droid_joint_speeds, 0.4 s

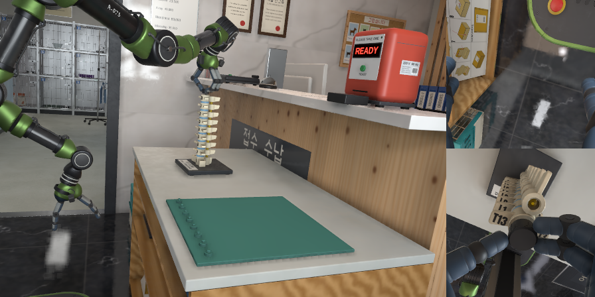R joints -33 60 53 41 -106 106, 611 209 1043, 1 -1 -100, 51 -86 1, 23, tips 0 -20 128, 12 20 130, -12 19 130. L joints 4 -33 92 0 -85 0, 165 227 548, 24 2 -97, -97 -7 -24, 126, tips 0 75 145, 12 -74 147, -12 -74 147. Torso joints 583. Base. Camera 172 -1076 1118, 38 90 -21, 93 -36 9

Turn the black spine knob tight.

[-0.02, -0.31, 0.63, -0.26, 0.49, 1.11, 0.98, 0.000, 0.038, -0.023, 0.000, -0.033, -0.015, 0.000, -0.032, -0.013, 0.00, 0.00, 0.00, 0.00, 0.00, 0.00, 0.00, 0.000, 0.000, 0.000, 0.000, 0.000, 0.000, 0.000, 0.000, 0.000, 0.000, 0.000, 0.000, 0.000]
